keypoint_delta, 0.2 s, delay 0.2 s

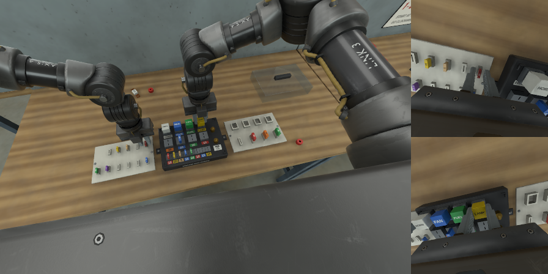R -20 532 369, 0 100 0, 97 0 22, 27. L -239 573 291, 0 100 0, 98 0 22, 19. Base. Camera 604, 0 88 48, 100 0 0

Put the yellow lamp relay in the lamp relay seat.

R501498500485500497514500504 L500500499481500496518501505 B500500500
